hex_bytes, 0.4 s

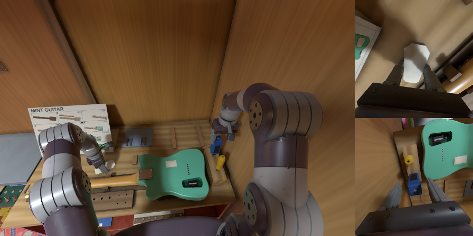R 198 556 429, 0 100 1, -99 0 -10, 66. L -415 794 423, 0 100 0, 54 0 -84, 52. Base. Camera 810, 0 70 72, 100 0 0

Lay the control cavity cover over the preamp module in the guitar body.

7FC8048018008008004BC8BC8CC4EE7FF8008568E5800800800
